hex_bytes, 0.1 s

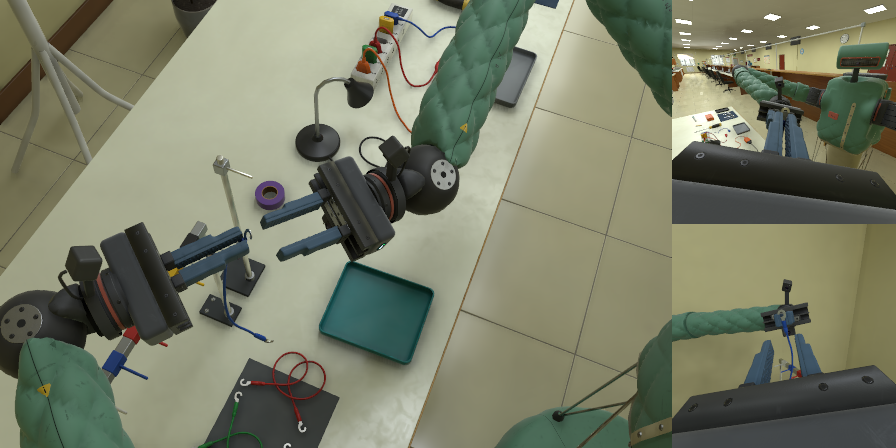R -63 625 364, -83 -22 -52, -47 -24 85, 31. L -107 593 335, 88 -3 47, 47 24 -85, 6. Camera 1079, 0 86 52, 100 0 0

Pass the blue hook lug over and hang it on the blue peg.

800800800800800800C1A800800800800800800F3C
